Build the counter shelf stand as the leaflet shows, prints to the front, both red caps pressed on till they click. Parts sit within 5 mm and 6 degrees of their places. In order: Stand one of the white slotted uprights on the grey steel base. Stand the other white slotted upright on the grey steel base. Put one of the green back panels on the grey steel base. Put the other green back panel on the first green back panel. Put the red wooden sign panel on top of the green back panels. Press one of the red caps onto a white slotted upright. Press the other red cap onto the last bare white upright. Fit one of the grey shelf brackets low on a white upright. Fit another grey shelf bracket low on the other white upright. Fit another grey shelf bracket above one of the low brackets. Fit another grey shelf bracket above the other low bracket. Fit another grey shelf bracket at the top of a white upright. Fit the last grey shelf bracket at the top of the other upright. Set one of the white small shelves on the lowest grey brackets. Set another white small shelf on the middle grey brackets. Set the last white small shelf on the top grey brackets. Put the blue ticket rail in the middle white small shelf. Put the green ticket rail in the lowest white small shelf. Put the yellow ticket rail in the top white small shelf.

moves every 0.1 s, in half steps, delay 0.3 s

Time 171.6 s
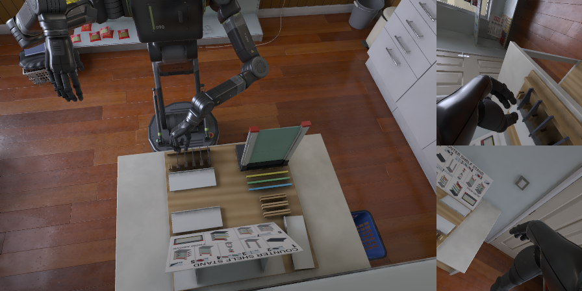C561 R401663397500600500515500401096t515488623i521606624m504606625r487607622l472604602e345664452 L468764393509584446599498513013t515467625i524440625m506439625r490460566l479461560e544724472

hold
hold
hold
hold
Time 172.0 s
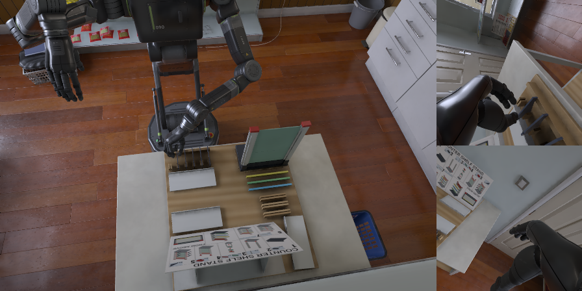C561 R401663397500600500515500401096t515488623i521606624m504606625r487607622l472604602e345664452 L464768391507585448599501515013t515467625i524440625m506439625r490460566l479461560e540726472

hold
L505498503
hold
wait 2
L502508499
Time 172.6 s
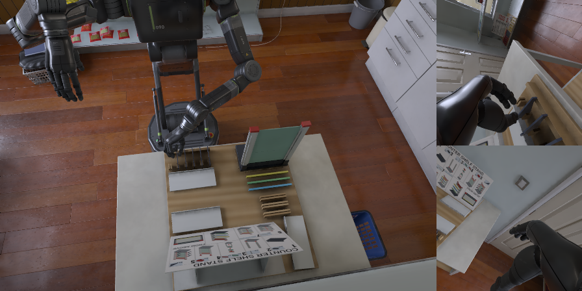C561 R401663397500600500515500401096t515488623i521606624m504606625r487607622l472604602e345664452 L465768391507585447599501515013t515467625i524440625m506439625r490460566l479461560e541726472

L505520496
L506532492501500497500
L505534490
L503528491
L503518495
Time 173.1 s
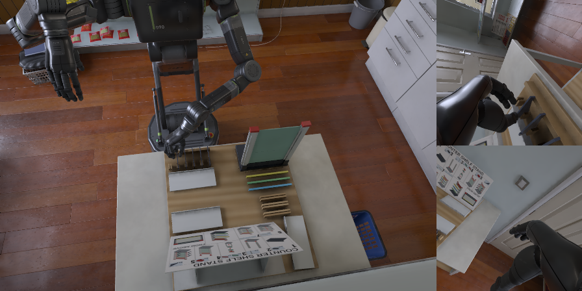C561 R401663397500600500515500401096t515488623i521606624m504606625r487607622l472604602e345664452 L465771390507585447599501515013t515467625i524440625m506439625r490460566l479461560e540727472

L501508497
hold
hold
L503498501
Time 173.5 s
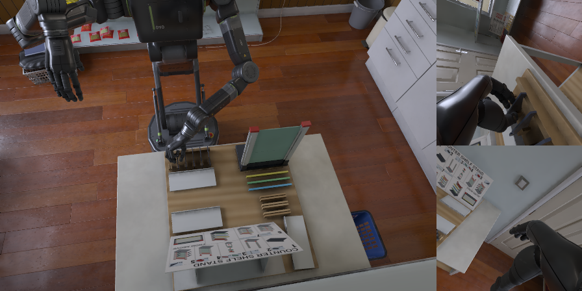C561 R401663397500600500515500401096t515488623i521606624m504606625r487607622l472604602e345664452 L466776388508585448599500515013t515467625i524440625m506439625r490460566l479461560e538727472

Lt500494500i499504500m500505500
hold
Lt500494500i500505500m500505500
Lt500495500i500505500m500505500
Lt500495500i500505500m500505500
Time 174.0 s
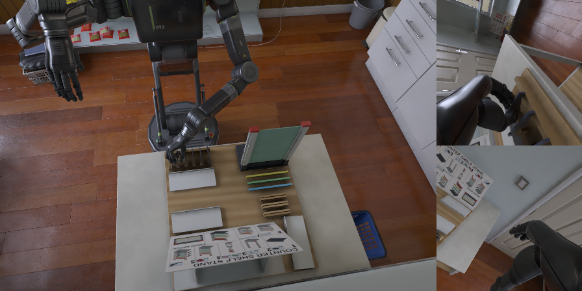C561 R401663397500600500515500401096t515488623i521606624m504606625r487607622l472604602e345664452 L466777388508585448599500515006t515463625i524443625m506443625r490460566l479461560e538728472

Lt500497500i500501500m500501500
Lt501490496i499503498m500503497r500500499l500500499
Lt502482493i498506497m499507496r500500497l501500497
Lt502479491i498510496m499510495
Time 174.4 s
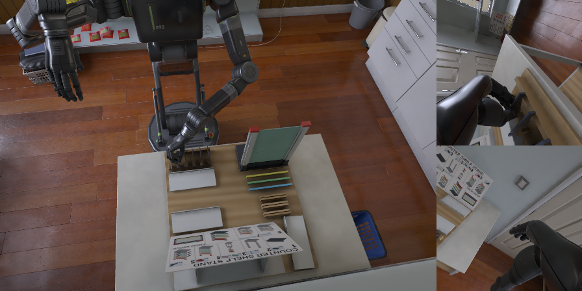C561 R401663397500600500515500401096t515488623i521606624m504606625r487607622l472604602e345664452 L465777388508585448599500515000t515461626i524446626m506446626r490460566l479461560e538728472

Li498510496m499510495r500500497l501499497
Lr500500497l501500498
Lm499510495r500500497l500500498
Lr500500497l500500498
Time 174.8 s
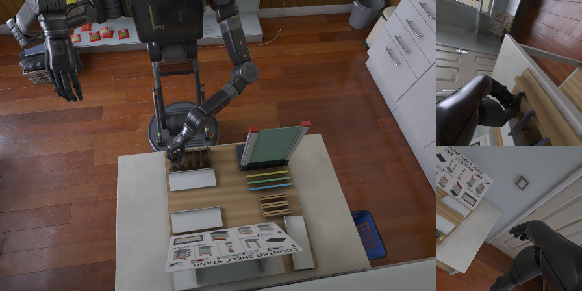C561 R401663397500600500515500401096t515488623i521606624m504606625r487607622l472604602e345664452 L466777388508585448599500515000t515459624i524446625m506446625r490460563l479461556e538728472

hold
Lr500499497l500499498
hold
L501492502
L501484502r499499498l500499499
L503470501
L503460503
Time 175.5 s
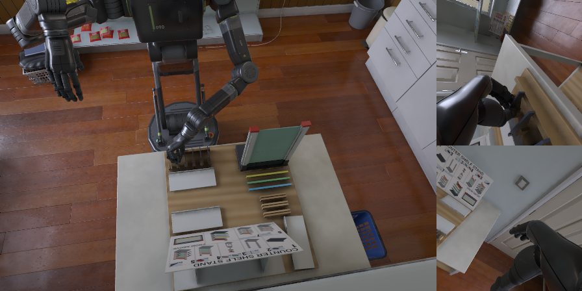C561 R401663397500600500515500401096t515488623i521606624m504606625r487607622l472604602e345664452 L466777388508585448599500515000t515459624i524446625m506446625r490459558l479460552e538728472

L501452504
L503454503r500498499l500500499
L511458503501500502500
L522464503503498503500
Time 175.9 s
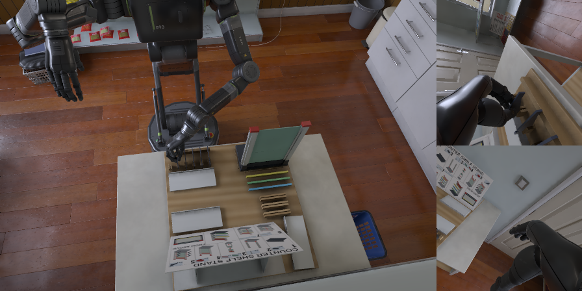C561 R401663397500600500515500401096t515488623i521606624m504606625r487607622l472604602e345664452 L466771388508585448599500515000t515459624i524446625m506446625r490458556l478459552e539725471

L544472506507494502500
L565476506509492503500
L589482509510490505500
L602486510507488508500e566482535
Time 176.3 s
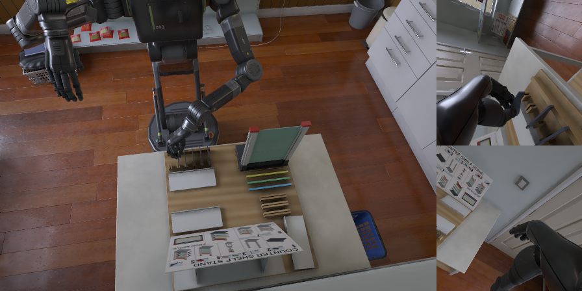C561 R401663397500600500515500401096t515488623i521606624m504606625r487607622l472604602e345664452 L468764388508586449599501516000t515459624i524446625m506446625r490457556l478459551e543723471

L609494512503488509500
L612498514497488509500
L613502516492488507500
L610504521487488504500
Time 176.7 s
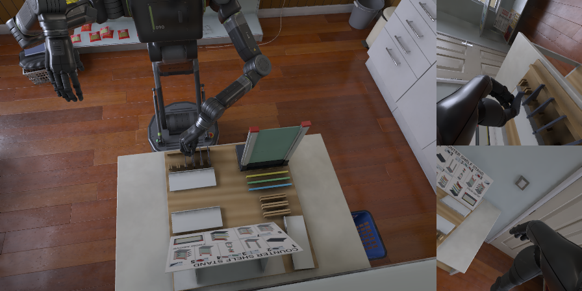C561 R401663397500600500515500401096t515488623i521606624m504606625r487607622l472604602e345664452 L483761390508588454597503522000t515459624i524446625m506446625r490457556l478459551e552720475

L607502526485484501500
L600498530487482498500
L592494531490482495500
L581492528496482493500
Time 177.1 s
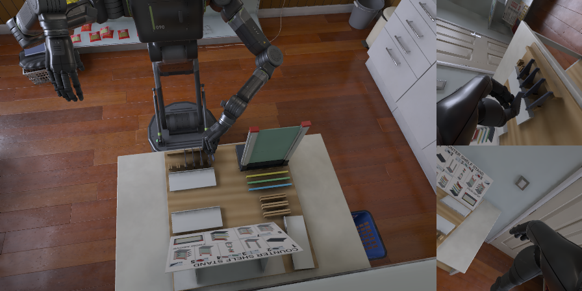C561 R401663397500600500515500401096t515488623i521606624m504606625r487607622l472604602e345664452 L509761393508586449595510531000t515459624i524446625m506446625r490457556l478459551e568719491

L567494518497482492500
L556496505499484492500
L536502494500490494500
L521504487
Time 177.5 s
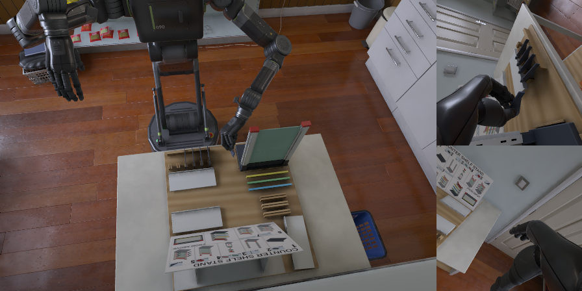C561 R401663397500600500515500401096t515488623i521606624m504606625r487607622l472604602e345664452 L527760398518582446590508543000t515459624i524446625m506446625r490457556l478459551e576715502

L507502489499498498500
hold
hold
hold
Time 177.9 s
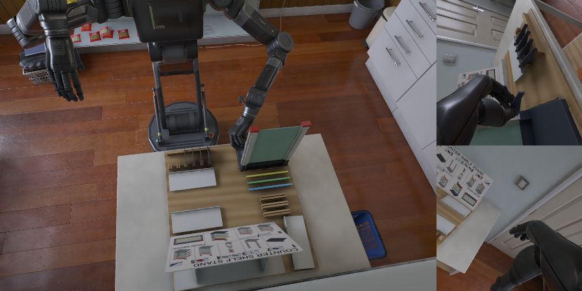C561 R401663397500600500515500401096t515488623i521606624m504606625r487607622l472604602e345664452 L534761397524581447588506548000t515459624i524446625m506446625r490457556l478459551e576715502

hold
hold
L498498501
hold
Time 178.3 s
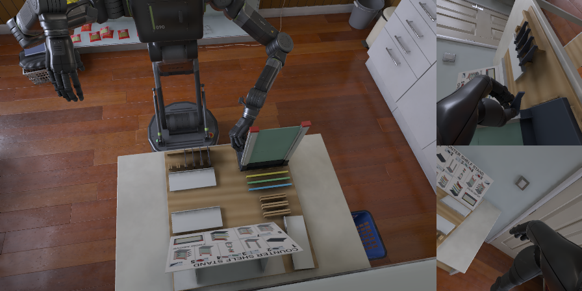C561 R401663397500600500515500401096t515488623i521606624m504606625r487607622l472604602e345664452 L534761397524581447587505548000t515459624i524446625m506446625r490457556l478459551e576715502

hold
L499498503
hold
hold
L500496494499500498500
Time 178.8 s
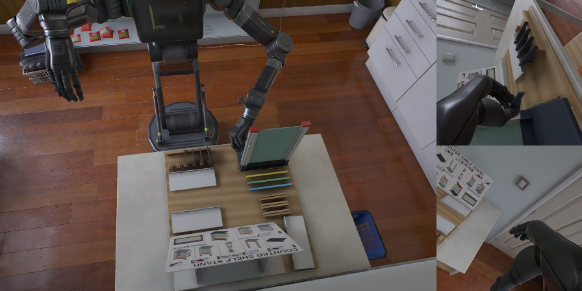C561 R401663397500600500515500401096t515488623i521606624m504606625r487607622l472604602e345664452 L534761396524581447587505548000t515459624i524446625m506446625r490457556l478459551e576715502

L500494487501500496500
L496494487
L494496494
L492496496i497510496
L492498496500502500500
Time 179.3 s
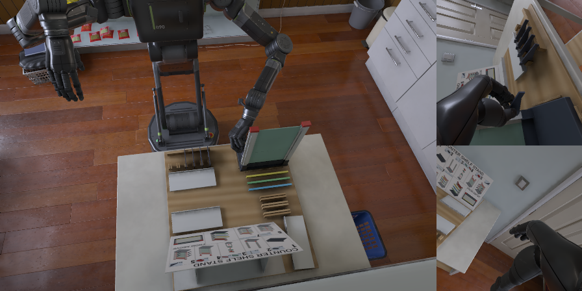C561 R401663397500600500515500401096t515488623i521606624m504606625r487607622l472604602e345664452 L534761394526581447588503548000t515459624i524446625m506446625r490457556l478459551e575716500

L498498501499512498500
L506500504499526498500
L515500508500534500500
L519498506500538500500
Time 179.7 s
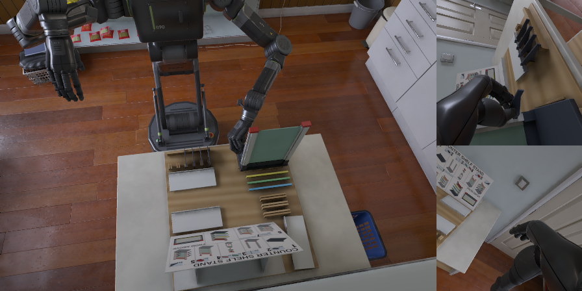C561 R401663397500600500515500401096t515488623i521606624m504606625r487607622l472604602e345664452 L532761393525581447589503546000t515459624i523445625m506447625r490457556l478459551e574715499

L521498506500538500500
L518496503503536501500
L511494501505524503500
L506494498507510502500
